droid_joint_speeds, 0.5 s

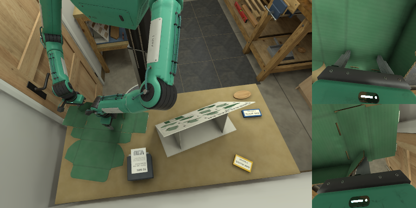R joints 11 31 -44 102 30 -87 31, 427 -200 24, 0 0 -100, 22 -98 0, 0. L joints 67 14 -121 89 63 -55 12, 449 32 15, 0 0 -100, -98 -22 0, 83. Torso joints 925. Base. Camera 668 437 876, -42 -20 -89, -33 94 -6

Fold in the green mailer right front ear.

[0.18, -0.29, -0.09, -0.23, -0.01, -0.21, 0.04, 1.00, 0.00, 0.00, 0.00, 0.00, 0.00, 0.00, 0.00, 0.24, 0.000, 0.000, 0.000, 0.000]
